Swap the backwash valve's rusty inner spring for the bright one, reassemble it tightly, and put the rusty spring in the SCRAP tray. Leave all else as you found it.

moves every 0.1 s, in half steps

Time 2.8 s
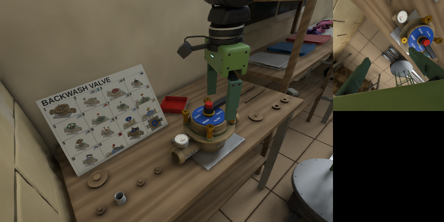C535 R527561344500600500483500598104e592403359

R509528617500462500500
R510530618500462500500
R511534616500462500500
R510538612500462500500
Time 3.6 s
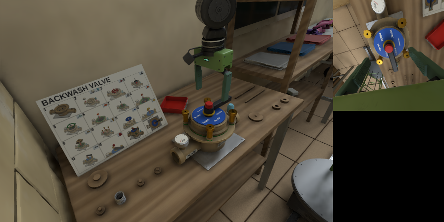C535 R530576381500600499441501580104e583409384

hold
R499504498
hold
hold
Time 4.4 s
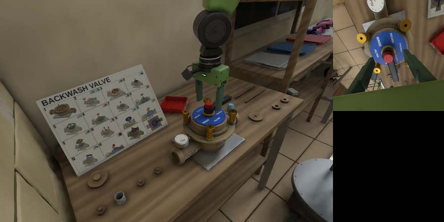C535 R529589381500600500440501580068e576418384

R503528501501500502466
R500510500
R502500499500500500500
R500500500500500500470
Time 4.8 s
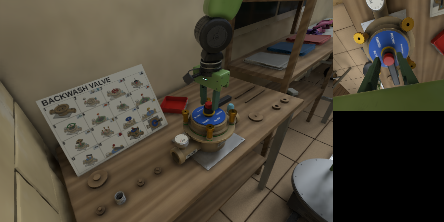C535 R529591381500600500439500580039e574421383

hold
R500500500
hold
hold
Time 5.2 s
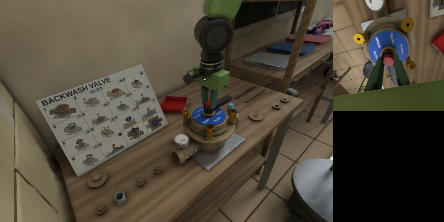C535 R529591381500600500439500580025e574421383

hold
hold
hold
R500486500
R500476500
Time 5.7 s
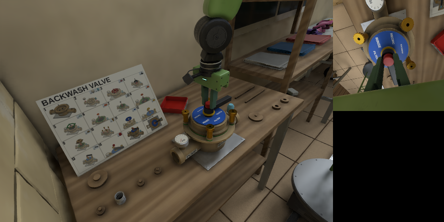C535 R529591381500600500439500580025e574421383

R500470500
R500476500
R500488500
hold
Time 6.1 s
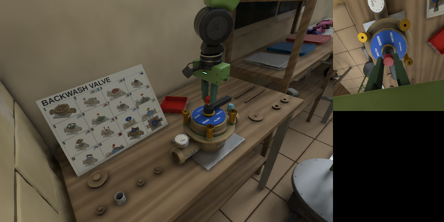C535 R529585381500600500439500580025e577417383

R500500500
hold
R497500499
R481500491
R459504482
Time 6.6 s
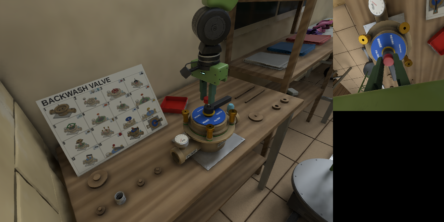C535 R526585379500600500439500580025e577417383

R429520469
R405536460
R393548454
R394554452
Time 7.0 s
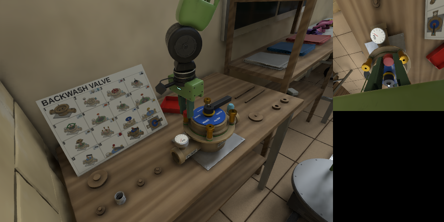C535 R506594370501600500439500580025e568430377

R395556453
R393560454
R393560454
R395562453
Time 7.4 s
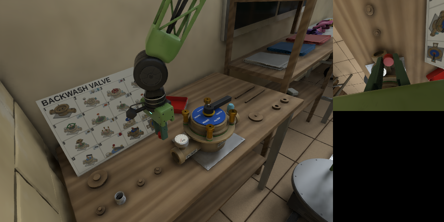C535 R483606360501600500439500580025e558452371

R398564454
R399566456
R402566459
R409566460
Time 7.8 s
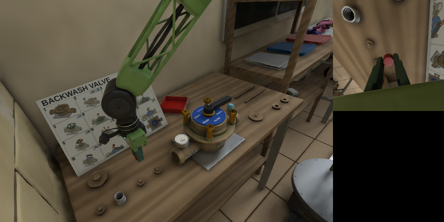C535 R462620351501600500439500580025e549479365

R425564466
R443558476
R466546487
R487534495
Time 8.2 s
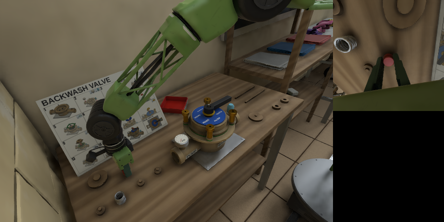C535 R451632346500600500439500580025e546502362

R497518499
R500506500500500500511
hold
hold
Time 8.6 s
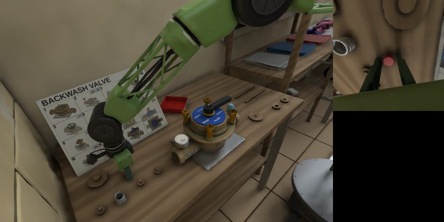C535 R451633346500600500439500579036e545505362

hold
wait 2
R500482500
R503462503500500500504
R519448509
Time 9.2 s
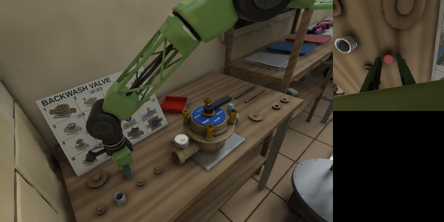C535 R452629346500600500439500579038e546501363

R540448519
R560440530
R577436537
R589434541
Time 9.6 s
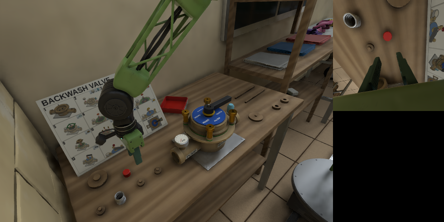C535 R464617352499600500439500580040e550477366

R595434544
R599434547
R600436546
R601440548
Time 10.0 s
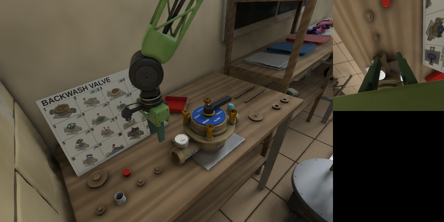C535 R485603362499600500439500580040e559450372

R601442548
R604446549
R606450548
R607454550
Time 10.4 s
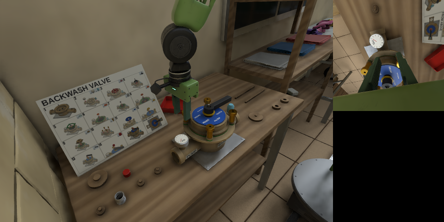C535 R507591373499600500439500580040e569429378

R607460552
R607472550
R604486549
R581514538
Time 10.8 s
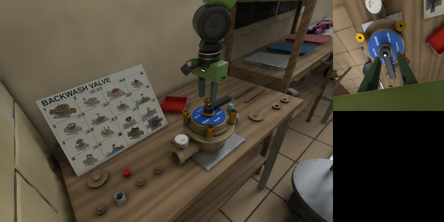C535 R531584384499600500439500580040e578415386

R551540525
R524558513
R509560505499500498472
R500540500
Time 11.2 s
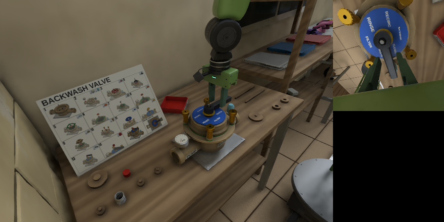C535 R538595387500600500439500580037e574422388

hold
R500500500
hold
hold
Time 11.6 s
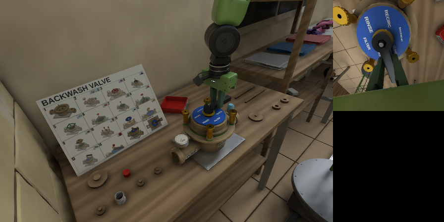C535 R538597388500600499439501580021e572423389

hold
hold
R500486500
R500470500
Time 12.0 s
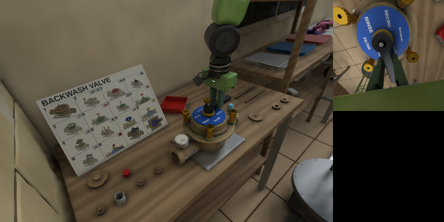C535 R538596388500600499439501580021e573422389

R502456499
R496454500
R473458499
R449468499
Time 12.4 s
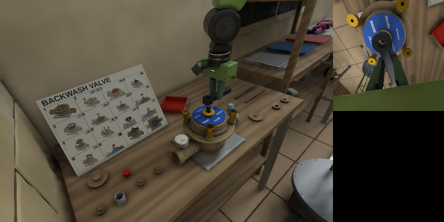C535 R535586387500600499439500580021e578416389

R413482498
R386496497
R375516496
R376534498501500502500
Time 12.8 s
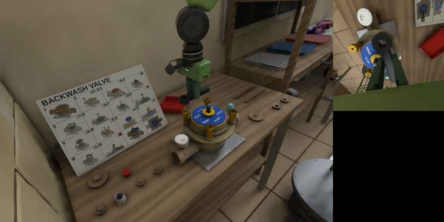C535 R513585387501600499439501579021e572423388

R382550497
R389566498
R403584498
R418598498
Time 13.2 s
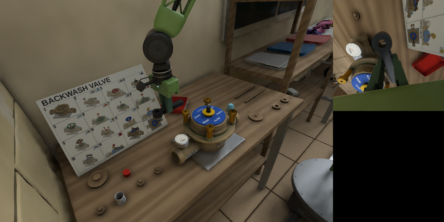C535 R489599386501600500439501579021e560444388

R437612498
R455620498
R473614499
R487598500
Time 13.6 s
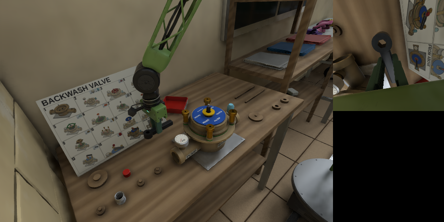C535 R479623386501600500439501579021e550469388

R496570500
R500544500
R502518499
R502506499500500500513
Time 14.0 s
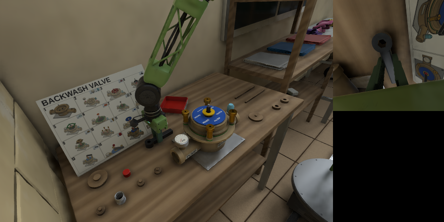C535 R478633386501600501439500579021e548478387

R500506500
hold
hold
hold
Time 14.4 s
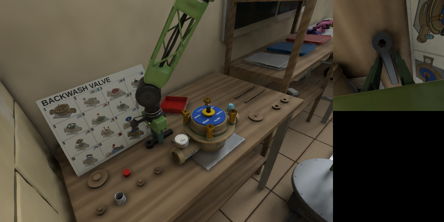C535 R478634386500600500439500579034e548478387

hold
hold
R500476500
R502450499500500500523
R513426499
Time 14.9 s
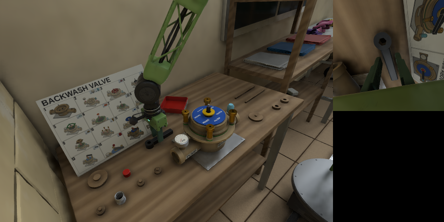C535 R478628386500600500439500580034e549474387

R527418496
R540400495
R550390495
R557386494
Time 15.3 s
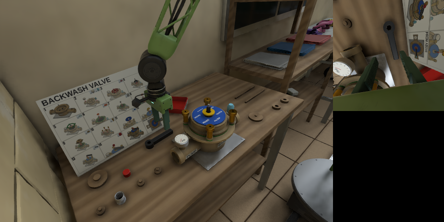C535 R486607385500600500439500579057e556452387

R561388494
R563390493
R566392494
R572398493
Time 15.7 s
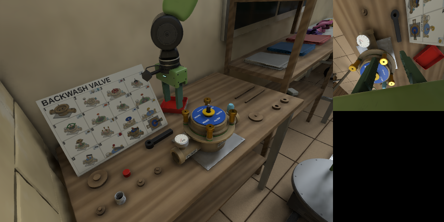C535 R500583383500600500439500579057e570428386

R578402493
R582418491
R584442492
R575486492
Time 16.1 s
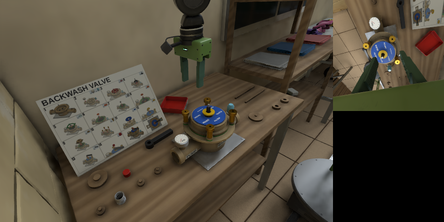C535 R517566382500600500439500579057e584408385

R563532493
R544580495
R530608497
R517614499
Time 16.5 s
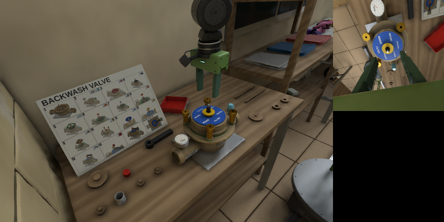C535 R528580381500600500439500580057e580413384

R508602498
R504570498
R500540500
R500516500
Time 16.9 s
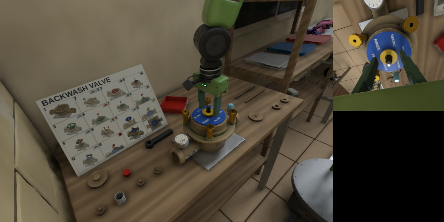C535 R529596381500600500439500579057e571425383

R500506500500500500481
R500500500
hold
hold
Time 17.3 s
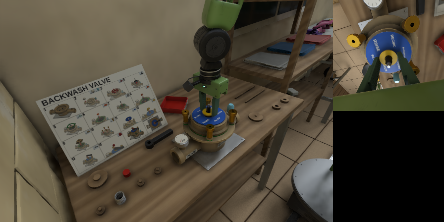C535 R529597381500600500439500579043e571426383

hold
hold
R500500500500500500493
hold
hold
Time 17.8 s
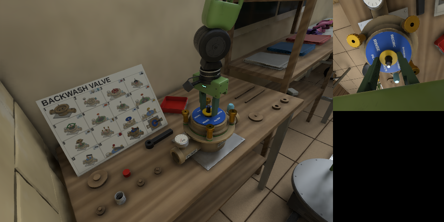C535 R529597381500600500439500580043e571426383

R500500500500500500504
hold
hold
R500484500
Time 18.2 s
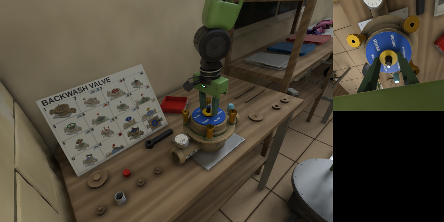C535 R529597381500600500439500580043e571426383

R500468500
R502454499
R496452500500504500500
R477466493500522500500
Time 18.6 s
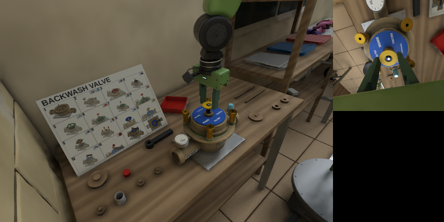C535 R529588380500600500440500580043e575419383

R452486487500542500500
R418510476500558500500
R394528470500568500500
R384542467501572502500
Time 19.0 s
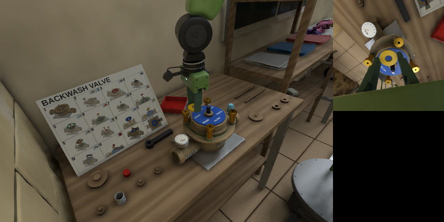C535 R513589376501600500477500597043e571426380

R384548467501572502500
R387554468499572503500
R388562468499574503500
R392568470501574502500
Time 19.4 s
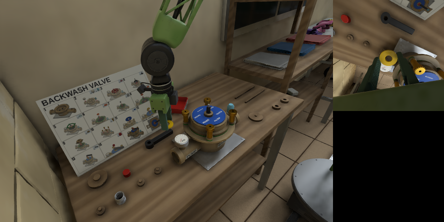C535 R488601369501600500532500595043e559447376

R396574471501572502500
R404584473499572503500
R416592475499572503500
R438594480501564502500
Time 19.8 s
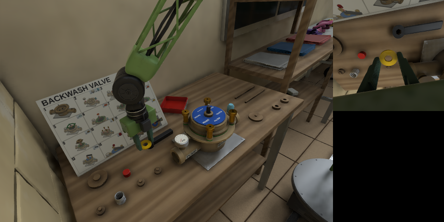C535 R467618363501600500577499564043e550474372

R461588487501552502500
R482564495499530503500
R496538500
R500516500501500502500
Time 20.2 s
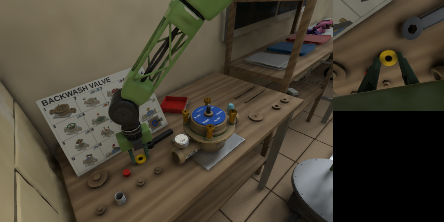C535 R462632361500600500590500543043e546490371

R500506500501500502510
R500502500500500500508
hold
hold
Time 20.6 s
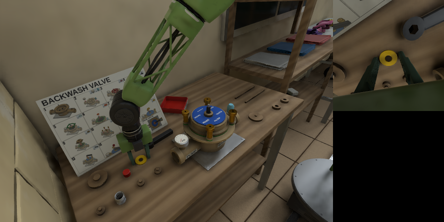C535 R462633361500600500590500543051e546491371

hold
hold
R500492500
R503482501500504500488
R511460506500522500500
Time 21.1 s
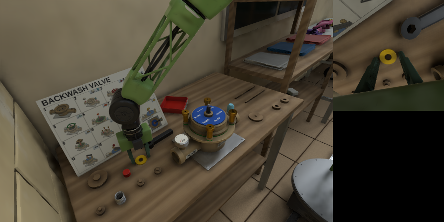C535 R463630361500600500592500540047e546489371

R526442512500542500500
R542430520500558500500
R558430526500568500500
R567434531500572500500
